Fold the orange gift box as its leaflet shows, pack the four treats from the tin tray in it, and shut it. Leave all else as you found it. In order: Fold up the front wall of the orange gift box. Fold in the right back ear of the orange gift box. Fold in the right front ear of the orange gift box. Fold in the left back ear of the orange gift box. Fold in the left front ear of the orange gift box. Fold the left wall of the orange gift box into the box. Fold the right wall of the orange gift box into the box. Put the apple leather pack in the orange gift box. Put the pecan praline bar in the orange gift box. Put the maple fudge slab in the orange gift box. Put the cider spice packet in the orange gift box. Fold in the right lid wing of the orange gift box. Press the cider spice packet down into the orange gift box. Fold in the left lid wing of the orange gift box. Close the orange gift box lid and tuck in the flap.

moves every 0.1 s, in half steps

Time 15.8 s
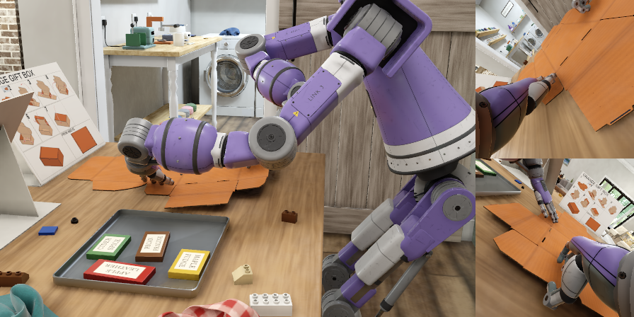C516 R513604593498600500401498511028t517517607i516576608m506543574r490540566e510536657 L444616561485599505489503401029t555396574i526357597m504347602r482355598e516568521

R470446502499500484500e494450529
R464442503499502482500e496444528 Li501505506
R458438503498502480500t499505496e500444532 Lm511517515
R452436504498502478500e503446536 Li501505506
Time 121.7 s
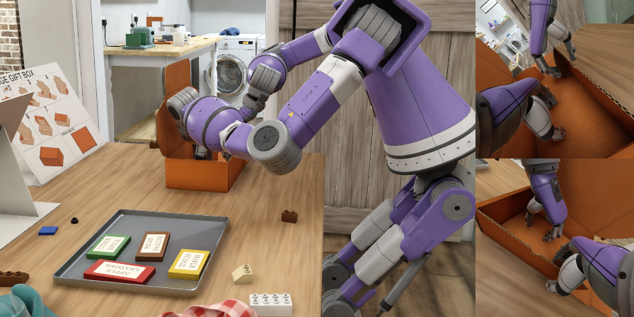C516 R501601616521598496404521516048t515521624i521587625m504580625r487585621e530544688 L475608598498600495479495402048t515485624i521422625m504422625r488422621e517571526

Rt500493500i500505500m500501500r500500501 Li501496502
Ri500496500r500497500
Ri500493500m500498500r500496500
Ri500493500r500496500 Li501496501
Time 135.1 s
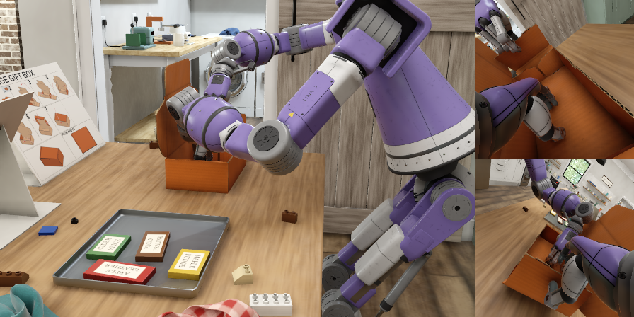C516 R487582637497600492476492403027t516518606i516576607m506543574r490540566e550529708 L475608598499600495479495402048t515485624i521422625m505422625r488422621e517571525

R515462593e556472530 Lm499501500
R515466593e552474524
R517478597e552478520
R517488595
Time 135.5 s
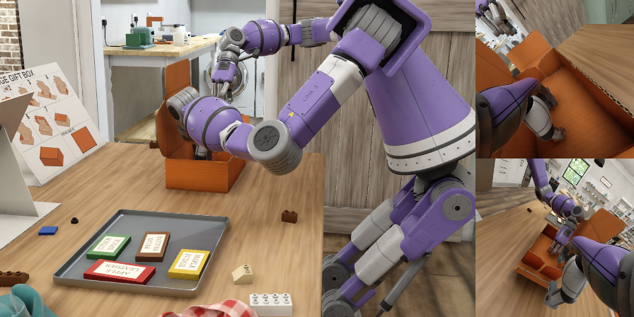C516 R491575656497600492476491403027t516518606i516576607m506543574r490540566e562523714 L475608598499600495479495402047t515485624i521422626m504422625r488422621e517571525

R517494585
R511496563
R505498538 Li500487500
hold
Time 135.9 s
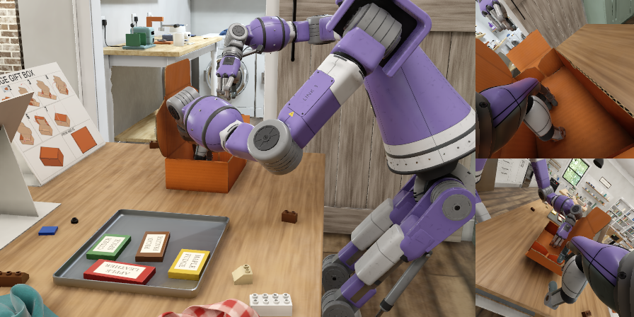C516 R494573670497600492476491403027t516518606i516576607m506543574r490540566e568522716 L475608598499600495479495402047t515485624i521422626m504422625r488422621e517571525

hold
hold
hold
Ri500500501
Rt501498504i500503506m500500504r500500501
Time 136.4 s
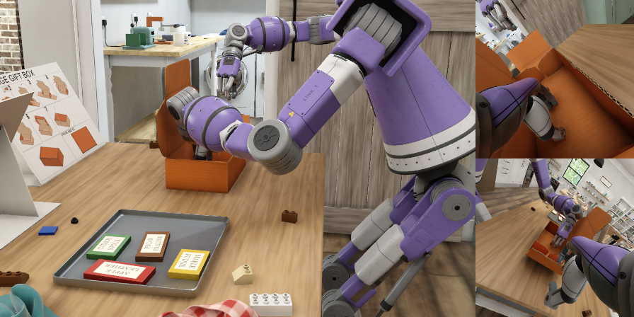C516 R494573670498600492476492403027t516518606i516576608m506543575r490540566e568522716 L475608598499600495479495402047t515485624i521422625m504422625r488422621e517571526

Rt504491512i500512514m499502520r500498513
Rt500481517i502523516m498522542r499507537
Rt497476512i504524509m498555544r497544553
Rt498480505i505514502m499553528r498561541
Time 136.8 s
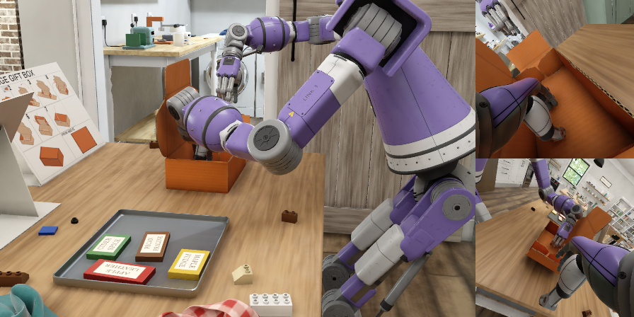C516 R494573670498600492476492403081t515495624i519603625m504579624r489563617e568522716 L475608598499600495479495402047t515485624i521422625m504422625r488422621e517571526

Rt500490500i503505499m500536507r499551516
Rt500495499m500517500r499529500
Rr500513498
Rm500505500 Li500488500
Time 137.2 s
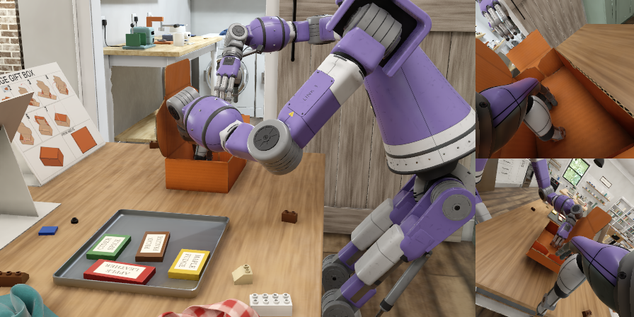C516 R494573670498600492476492403096t515488623i521605624m504605626r488606622e568522716 L475608598499600495479495402047t515485624i521422625m504422625r488422621e517571526

hold
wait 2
R496510504491500509500t500510502i500490502m500495500r500495500
R497518510481502517500t500515502i500484502m500490500r500490500 Lm501499500
R497520512480504522500t500515501i500485501m500488500r500489500
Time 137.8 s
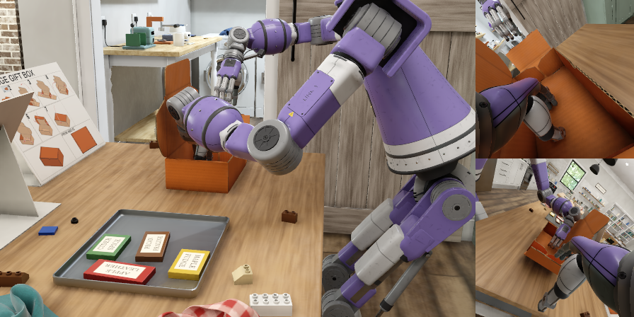C516 R494575671492599486476484404088t515496625i521596626m504601625r488601622e571522716 L475608598499600495479495402047t515485624i521422625m504422625r488422621e517571526

R495520512480506522500t500510500i500489500m500488500r500489500 Lm501499501
R495522512480506522500t500509500i500490500m500488500r500489500
R495522510480504522500t500511500i500490500m500488500r500489500 Lm500500501
R495522508480504522500t500510500i500496500m500488500r500489500 Li500488501
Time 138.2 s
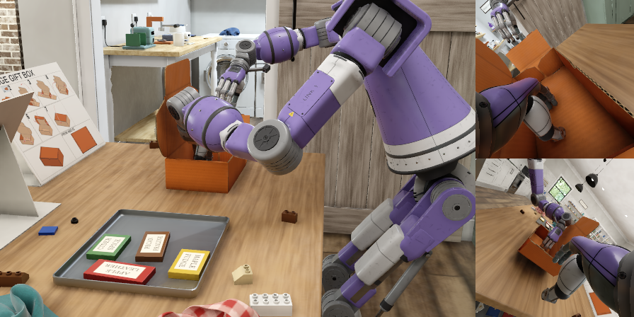C516 R492579672475593472477466409059t515510625i521581626m504585626r488587622e576524717 L475608598498600495479495402047t515485624i521422625m505422625r488422621e517571526

R492526507480504522500t500502500i500496500m500495500r500496500
R492530503480504522500t500502500m500496500r500495500
R492532501482504521500i500497500
R494532494487504515500t500513498i500493499m500495499 Lm499499500
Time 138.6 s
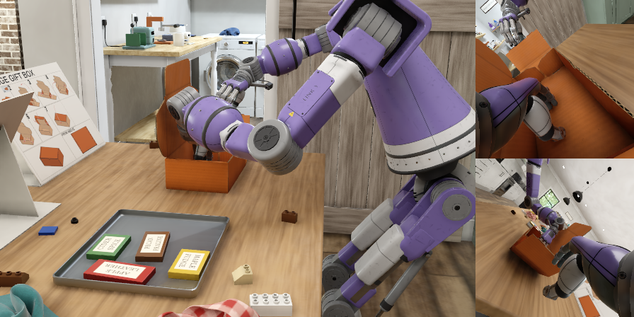C516 R490584673460582460481450416049t515515625i521578626m504578626r488579622e577527716 L475608598498600495479495402047t515485624i521422625m505422625r488422621e517571525

R493532487493502509500t500500499i501500500m500499500
R492530481496500504500t500498500e495532492
R494524478i500504500e500528494
R494512468500502502500m500501500e504520496
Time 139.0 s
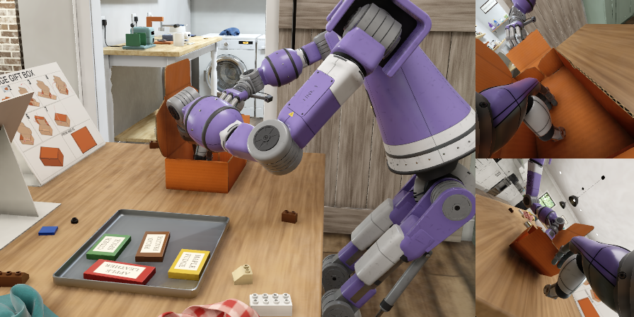C516 R489590669456579457483446418046t515516624i521577626m504577625r488579622e576533715 L475608598499600495479495402047t515485624i521422625m504422625r488422621e517571525

R488494455e502514496
R483486433503504508500e504520494 Li501489500
R479482415503508514500e505530492
R479490409503512518500e505544486 Li501489501
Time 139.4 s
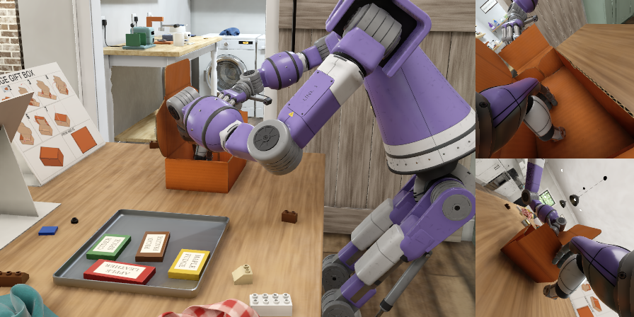C516 R486588655450577460483446418048t515515625i521578625m504577625r488579622e577538713 L475608598499600495479495402047t515485624i521422625m504422625r488422621e517571526

R477502408504514520500e500558478 Lm500500501
R477518411504516524500e498568470
R480532423506516524500
R486542453511510515500
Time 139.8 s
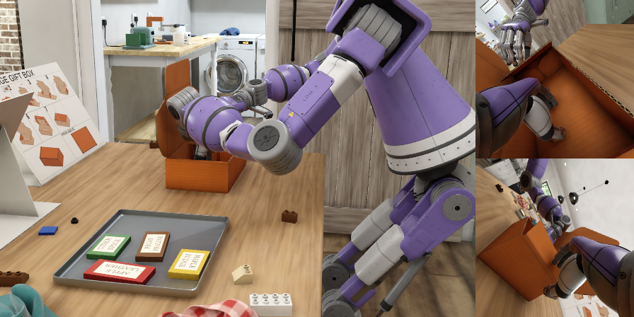C516 R481589639436570468482446418047t515515625i520576625m504578625r488579622e576551708 L475608598498600495479495402047t515485624i521422626m504422626r488422621e517571526

R495550482516504505500i501502501
R496546498522502498500 Lm501500500
R498538498526500494500i502499501 Li500489500
R496528500526498494500
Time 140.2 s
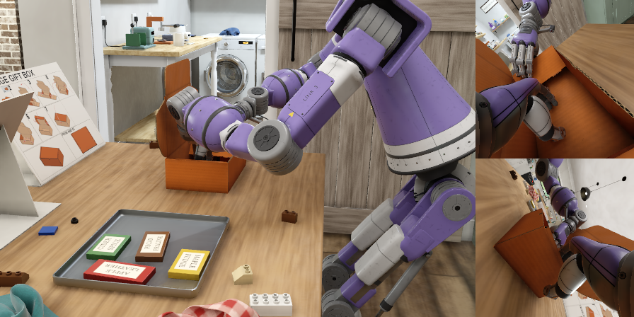C516 R479598635432571479481456412049t515515625i521581626m504578625r488579622e570548708 L475608598498600495479495402047t515485624i521422626m504422626r488422621e517571525

R498524504522500494500i501496500
R498522504520500494500e430426505 Li500489500
R498522506520500494500i500496499e442440498
R500518506516500495500i500496499e458458495
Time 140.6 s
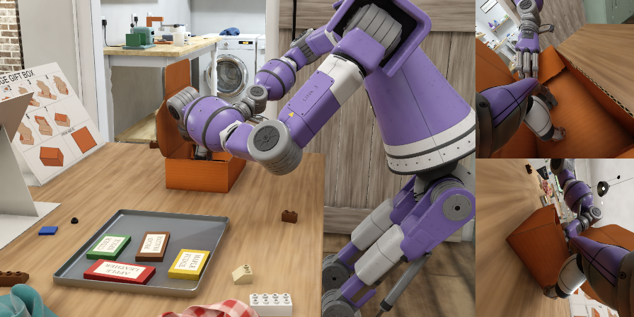C516 R479602635434575490481470407048t515515625i522579626m504578625r488578622e556534710 L475608598498600495479495402047t515485624i521422625m504422625r488422621e517571526

R500512506e474474496
R500506502504500498500e486488497
Re496498498 Lm499500500
Ri499497500
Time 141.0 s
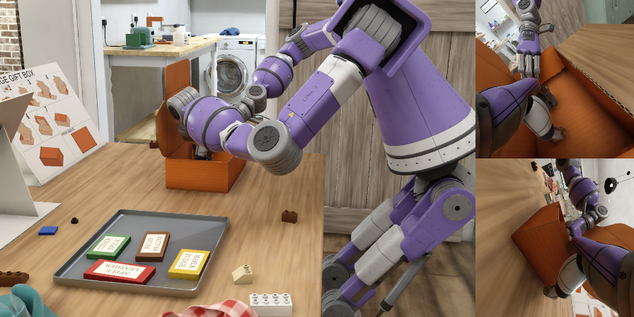C516 R479604636436576494480476405048t515515625i522578625m504578625r488578622e553531709 L475608598498600495479495402047t515485624i521422625m504422625r488422621e517571525

hold
hold
R498504500508500497500t500505500i500499500m500495500r500495500
R498504498516500497500t500510500i501500500m500490500r500489500 Lm500499500
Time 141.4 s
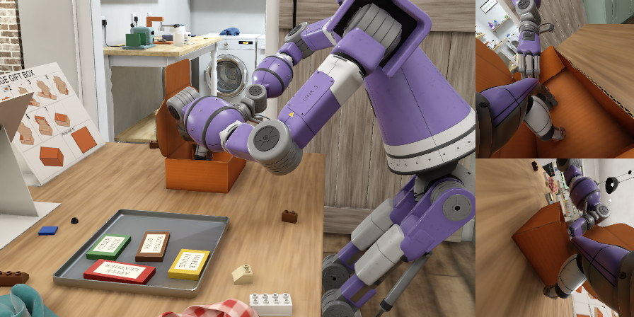C516 R479604635436577496480478405046t515516625i520578625m504577625r488577622e551529709 L475608598498600495479495402047t515485624i521422625m504422625r488422621e517571525

R496502500520500496500t500512500r500488500
R498502502520500494500t500500499i500498500m500500499r500498499
R498504506514500497500t500501499i500496500m500500499r500501499 Li500490500
R498506506t500504498i499494499m500499498
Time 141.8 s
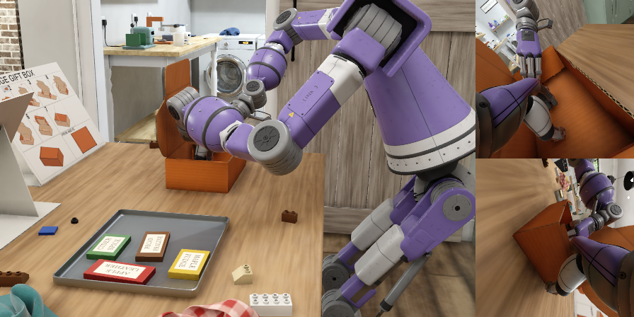C516 R479604635438578505480491402038t515523624i521578625m504575625r488571622e542519706 L475608598499600495479495402048t515485624i521421625m504422625r488422621e517571525

R498512502t501508498i500492499m500497499r500498500 Li501491501
R498520502t501509498i500491499m500495499r500498500
R498526502i500492499m500495500 Li501492501
R498528502t500504500i500492499m500495500r500498500 Lm501501500
